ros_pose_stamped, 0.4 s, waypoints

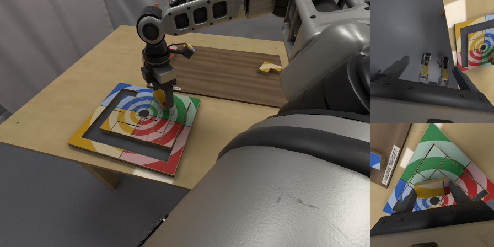R 418 -284 837, 0 0 -100, -98 22 0, 78. L 388 112 1068, 0 0 -100, 0 -100 0, 110. Base. Head -46 52. Camera 93 -54 1190, 43 -45 -78, -72 -70 0
right_pose: {position: {x: 0.4177, y: -0.2840, z: 0.8375}, orientation: {x: 0.624, y: -0.782, z: 0.002, w: 0.001}}
right_gripper: {position: 0.0778}
left_pose: {position: {x: 0.3878, y: 0.1117, z: 1.0681}, orientation: {x: 1.000, y: 0.001, z: 0.000, w: 0.000}}
left_gripper: {position: 0.1100}
base: {forward: 0.0000, left: 0.0000, turn_left: 0.000}
head: {pan: -0.798, tilt: 0.900}

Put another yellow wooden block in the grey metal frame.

right_pose: {position: {x: 0.4134, y: -0.1684, z: 0.8285}, orientation: {x: 0.779, y: -0.627, z: 0.000, w: -0.003}}
right_gripper: {position: 0.0679}
left_pose: {position: {x: 0.3878, y: 0.1118, z: 1.0682}, orientation: {x: 1.000, y: 0.001, z: 0.000, w: 0.000}}
base: {forward: -0.0001, left: 0.0000, turn_left: 0.000}
head: {pan: -0.796, tilt: 0.899}
